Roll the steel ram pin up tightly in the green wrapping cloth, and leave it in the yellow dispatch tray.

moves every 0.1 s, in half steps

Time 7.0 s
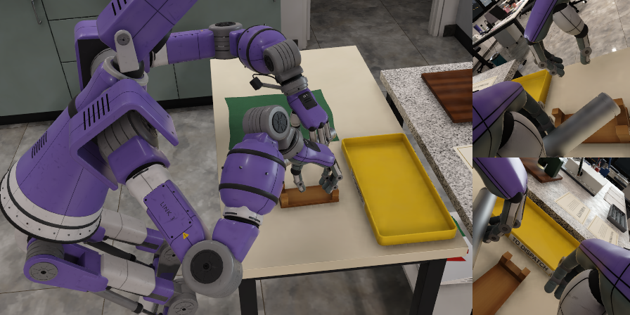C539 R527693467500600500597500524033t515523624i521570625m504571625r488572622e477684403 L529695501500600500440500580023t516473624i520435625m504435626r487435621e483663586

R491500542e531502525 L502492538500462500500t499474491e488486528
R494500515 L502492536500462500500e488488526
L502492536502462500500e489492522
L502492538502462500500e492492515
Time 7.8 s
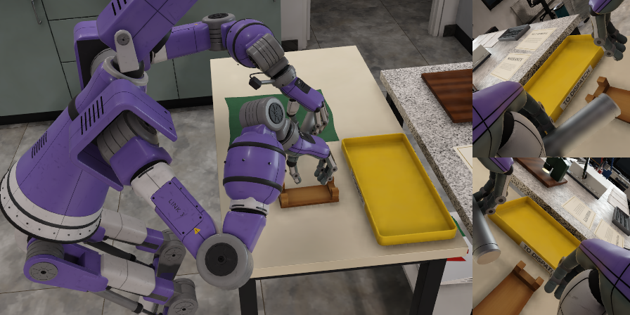C539 R526694473500600500597500524033t515523624i521570625m504571625r488572622e480685406 L530694517500600500407500536023t516473624i520435625m504435626r487435622e478660595

L502492538500462500500e495490509
L504492538502462500500e497492507
L503492540502460502500e497492507
L503492540500462500500e497492505
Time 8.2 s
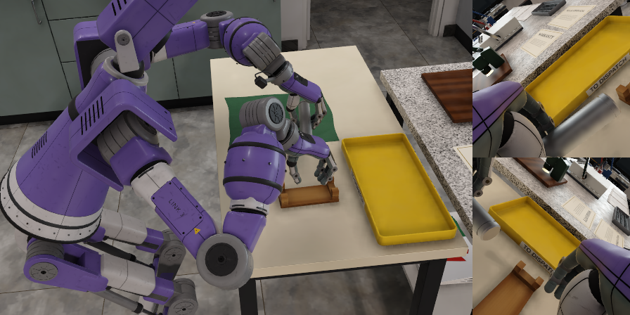C539 R526693473500600500597500524033t515523624i521570625m504571625r488572622e480685406 L531694525500600500400500509023t516473624i520435625m504435626r487435622e477659597

L503494542500462500500e497494505
L503494542502462500500e497494507
L502492538502466502500e499494504
L503492530500474500500e500494500
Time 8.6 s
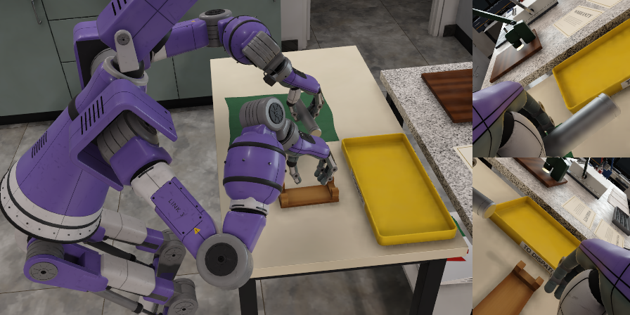C539 R526694473500600500597500524033t515523624i521570625m504571625r488572622e480685406 L531694533500600500401500483023t516473624i520435625m504435626r487435622e477658598

L501492518500484500500e498496502
Le500496500
hold
hold
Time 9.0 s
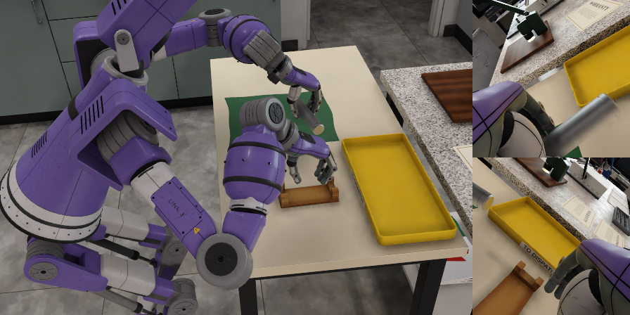C539 R526693473500600500597500524033t515523624i521570625m504571625r488572622e480685406 L532693536500600500403500476023t516473624i520435625m504435626r487435622e476658598

Lt499474490m500509496r501504499
hold
B499502499
B498507497
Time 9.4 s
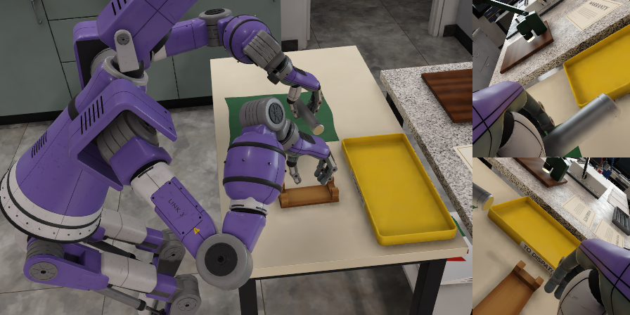C539 R526694473500600500597500524033t515523624i521570625m504571625r488572622e480685406 L532693536500600500403500477023t515473624i520435625m504435625r488435622e476658598

B497512494
B495517492
B493521490
R498498500 B492525488
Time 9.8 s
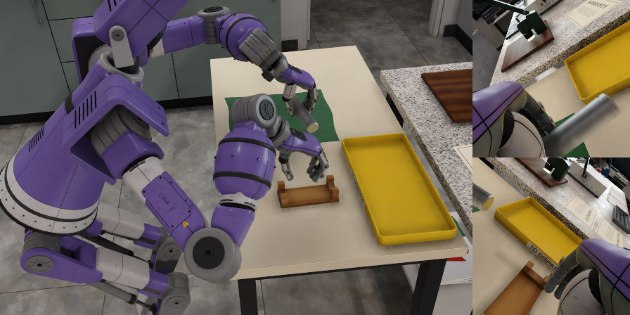C539 R521694476500600500598500521033t515523624i521570625m504571625r488572622e475685410 L528693539500600500402500479023t515473624i520435625m504435625r488435622e475658602

B492530485
B491533484
B490536483
B489537482
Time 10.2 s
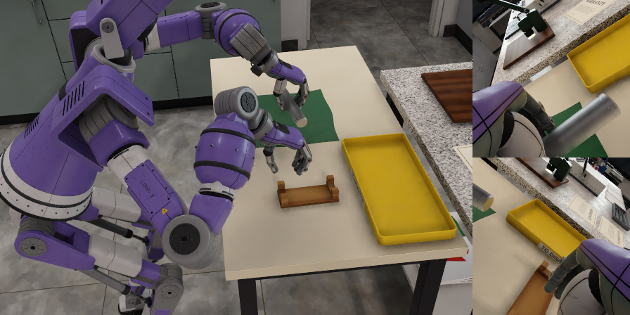C539 R514693483500600500598500517033t515523624i521570625m504571625r488572622e464685419 L524693545500600500401500483023t515473624i520435625m504435625r488435622e473658611

B489539481
B489539481
B489539481
B489539481
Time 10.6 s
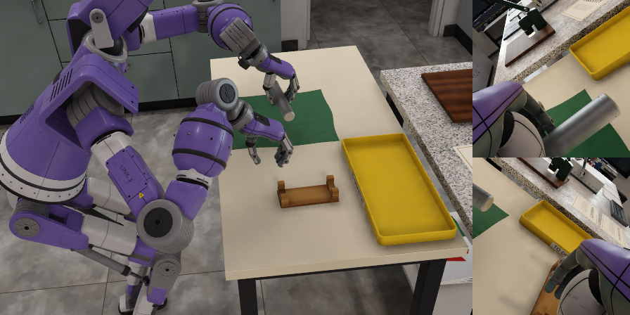C539 R504693492500600500599500511033t515523624i521570625m504571625r488572622e451685430 L517693554500600500401500489023t515473624i520435625m504435625r488435622e470658621

B489538481
B489536482
B490533484
B491531485
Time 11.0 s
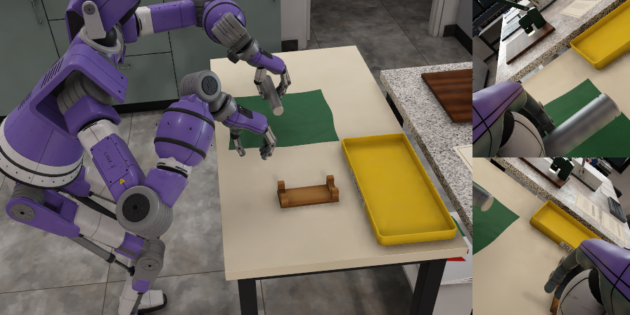C539 R495693500500600500600500506033t515523624i521570625m504571625r488572622e439685442 L512693561500600500400500494023t515473624i520435625m504435625r488435622e469658631

Lt498474491i501515495 B492527487
B493524489
B495519491
B496514493
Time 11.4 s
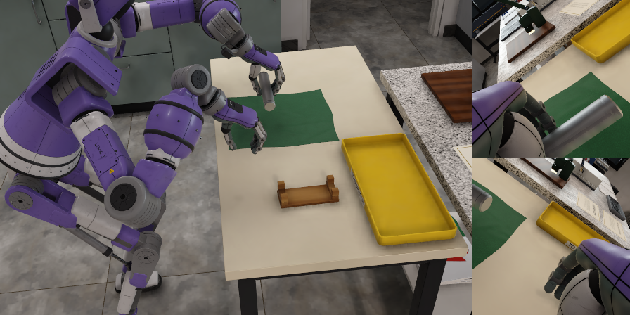C539 R491693505500600500600500503033t515523624i521570625m504571625r488572622e432685450 L509693566500600500400500497023t514473624i522436625m504435625r488434622e468658638

Li499513496 B497509495
hold
hold
hold
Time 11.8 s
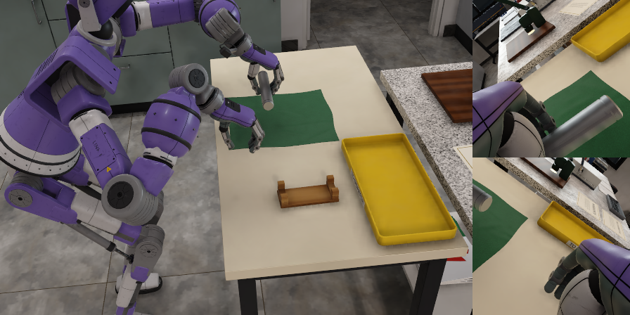C539 R489693507500600500600500503033t515523624i521570625m504571625r488572622e431685451 L508693567500600500400500498023t514473624i522435625m504435625r488434622e468658640

Lt500473491
hold
hold
hold
L498518500
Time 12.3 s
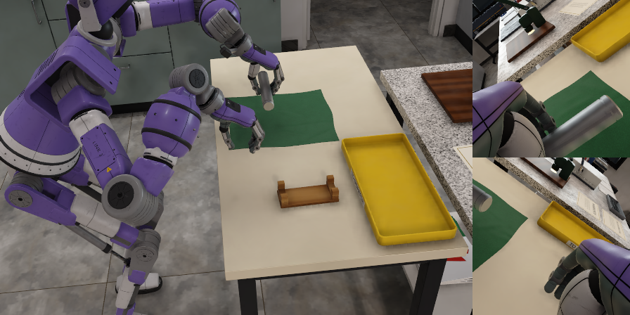C539 R490693507500600500600500503033t515523624i521570625m504571625r488572622e431685451 L508693567500600500400500498023t514473624i522435625m504435625r488434622e468658640

L498544502
L499562504t501473490
L499562504
L497558505
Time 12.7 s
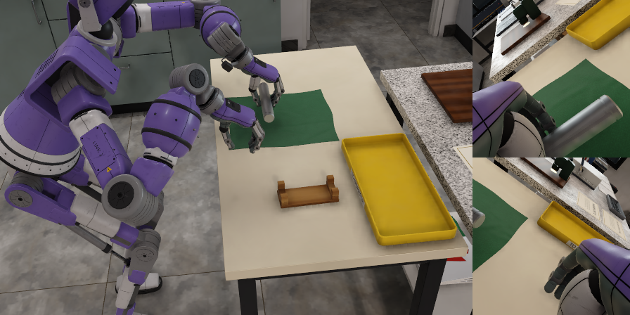C539 R490693507500600500600500503033t515523624i521570625m504571625r488572622e431685451 L508705568500600500400500498023t515473624i522435625m504435626r488434622e466665641

L496552503e493526507
L498538502e495516505
L500522500e497508505
L500506500e500502498
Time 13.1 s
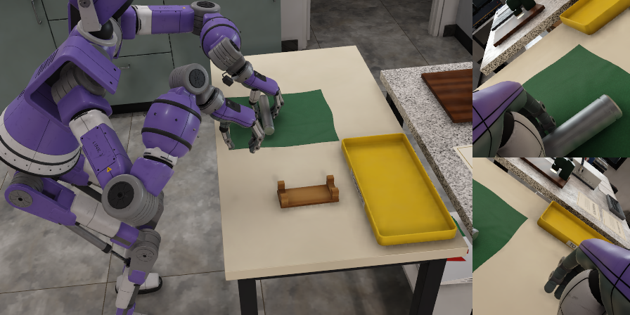C539 R490693507500600500600500503033t515523624i521570625m504571625r488572622e431685451 L508714568500600500400500498023t515473624i522435625m504435626r488434622e465670642

hold
hold
R496512515e502498500 L500498500t501480494i499511497m500507497r500503499
R495526529e506498501 Lt500493498i500504499m500502499r500501500
